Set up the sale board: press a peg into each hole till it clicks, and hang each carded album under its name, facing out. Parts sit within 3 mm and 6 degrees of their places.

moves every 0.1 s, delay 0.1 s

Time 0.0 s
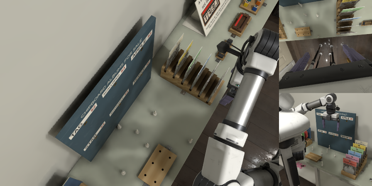C569 R575687329493600498544505590110e550662251

hold
R500497500
R500490500e500491500
R500482500e500482500
R500477500e500477500
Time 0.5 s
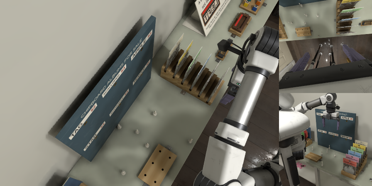C569 R575682329493600498544505590110e550657251

R500477500e500477500
R500479500e500478500
R500485500e499482499
R500493500
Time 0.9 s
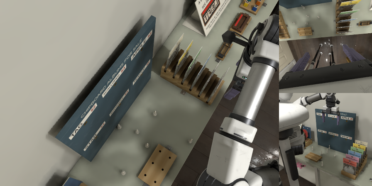C569 R575674329493600498544505590110e550650251

hold
hold
hold
hold
hold
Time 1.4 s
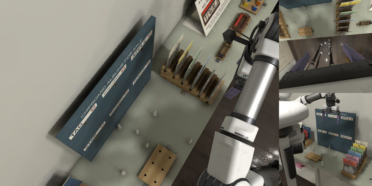C569 R575673329493600498544505590110e550648251

B497503500
B493508500
B488515500
B484521500
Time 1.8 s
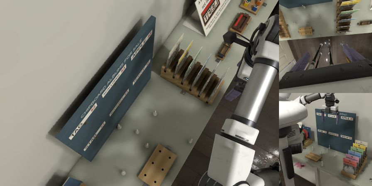C569 R575673326493600498544505590110e550648249

B479526500
R500500499 B475530500
B472534500
B470537500
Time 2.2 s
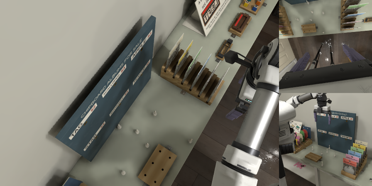C569 R574673311493600498544505590110e549648235

B468539500
B467540499
B466541499
B466541500
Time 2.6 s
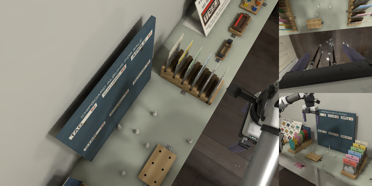C569 R573673288493600498544505589110e547648213

B468539500
B470537500
B472534500
B475531500
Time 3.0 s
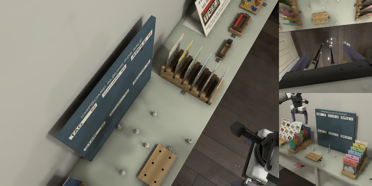C569 R571673266493600498544505589110e546648191

B479526500
B483521500
B487515500
B492510500
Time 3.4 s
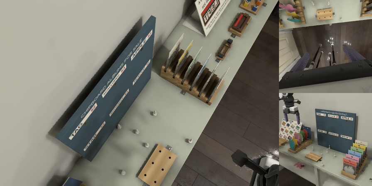C569 R570673251493600498544505589110e545648174

hold
hold
hold
hold
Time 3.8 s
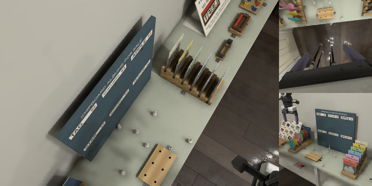C569 R570673251493600498544505589110e545648173

hold
hold
hold
R498499508506504504500
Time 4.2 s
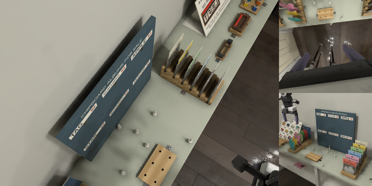C569 R570673251493600498544505589110e545648173

R496498518515508509500
R495496531526511512500
R495493542536514514496
R495490547543513512500
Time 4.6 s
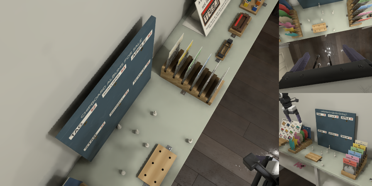C569 R569672261481594528556487582110e543652171

R496489548546511508494e481560488
R497487548547508501504e481572494
R498486547547505495506e484580501
R498486544546503488500
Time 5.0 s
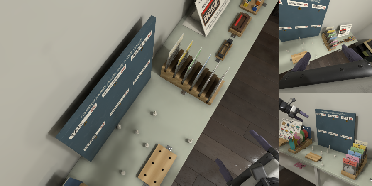C569 R567666281482553583568446550102e535675167

R498487542544501481497
R498489540540499475500
R497491539537499470497
R497493536533500465500
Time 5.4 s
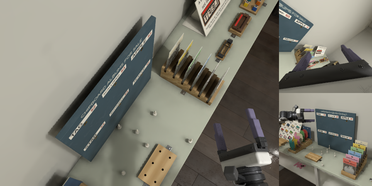C569 R566660299490499599545411504096e533713178

R497497532529501464496
R497500524521502470500e543560549
R498502516515503478500
R499500511512503482500e539535532
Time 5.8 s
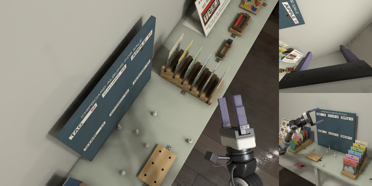C569 R565658311484467593497406466092e553751207

R500500510511504483497e555540542
R500502511513506481500e567540541
R499504510516508478500e568534532
R499505508518510476497e563526523
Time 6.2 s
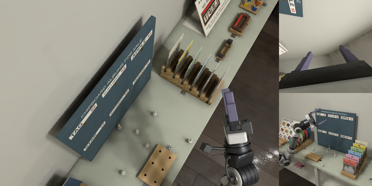C569 R564658315481454587467420450089e578766223

R499506506521513474500e556520514
R500505504524514473497e551516509
R500505501524514475500e546512506
R501505499523513477500e542508506
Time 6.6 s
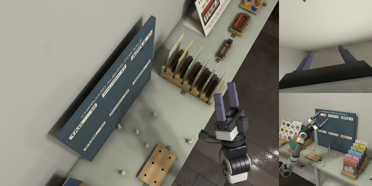C569 R564660317476436573431459441083e600773228

R500505498523513477500e540504507
R500504497523513478500e541501509
R501505496522512480500e542498510
R501506495523512479495
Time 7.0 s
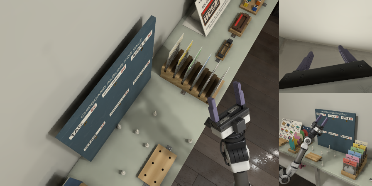C569 R564662315467424557414498448083e613774230

R500508494527514475500
R500509492532515471493e529494509
R500512492533515469500e524493509
R499514492532514468500e525490512
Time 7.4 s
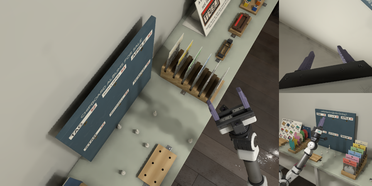C569 R564667312447422533416549478076e628773234

R500515492532513468500e528486514
R500516493532513467495e530483515
R501518494532513466500e532481515
R503519495531513465500e534479515
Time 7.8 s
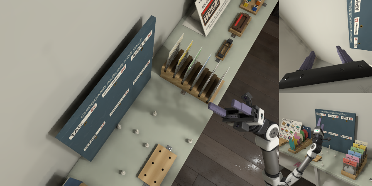C569 R563676309415449513455584532071e643766240

R504521496529513465500e536477513
R505523497527513464496e537475511
R507525499525514463500e537472509
R509526501523515462497e537469508
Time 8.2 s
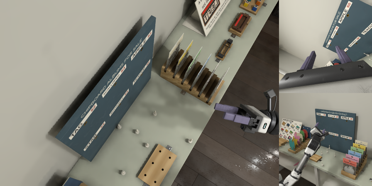C569 R566686308402494520510571570067e658755245

R512527503521516461500e536466507
R514528505519517460500e533463508
R517530508515519460500e529459511
R519530509511520462496
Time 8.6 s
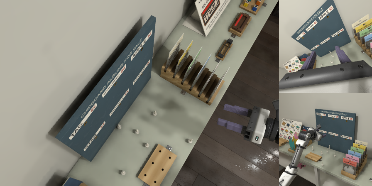C569 R571697310417534545555534576064e670744247

R518525509506518470500
R515518507502514479500
R508510504500508489500
hold
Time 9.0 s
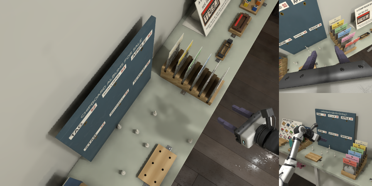C569 R578707313449557565579500561060e676729253

hold
R499501499500500500503
R498508497
R496517495499501500496
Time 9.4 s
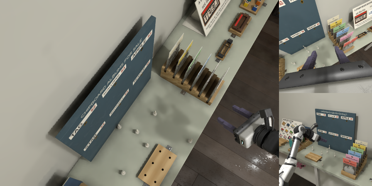C569 R578708313451557566580500560060e676728253

R494528492
R492538490500502499490
R491543488500503499500
R490545487499503499496
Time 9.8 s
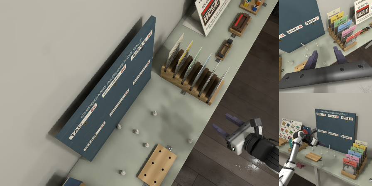C569 R575721309453558567581499558053e675736249

R490545487499503499500
R490545487499502499497
R490546487499502499500
R490546488499503499500
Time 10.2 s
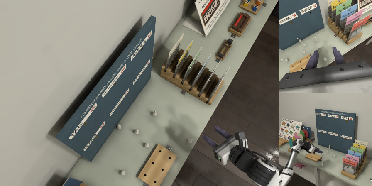C569 R570744303457559568584499554046e672751238

R491545489499503499500e493522477
R491543490500502499496e494520478
R491541493500502499500e495516482
R492539498e495512487
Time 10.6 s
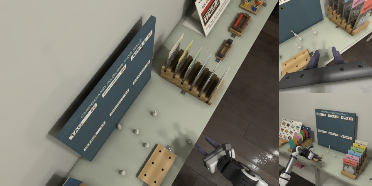C569 R566763299460560569586498551042e669759229

R493531503499501500500e496508492
R495521505e496504497
R497511504e498501499
Re500500499
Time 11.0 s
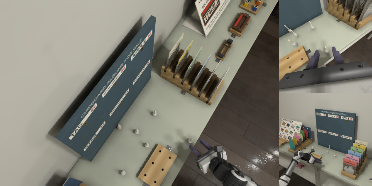C569 R564772301461560569586499550042e668762227

hold
hold
R498507505500500500491
R495514509
R494518511
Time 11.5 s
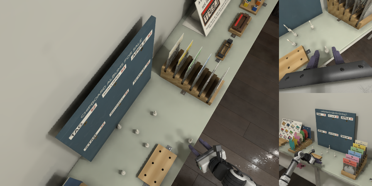C569 R563775302461561569586499550042e667762228

R494519511501500500500e492506500
R495518509e493506499
R496516507e494504499
R498509504
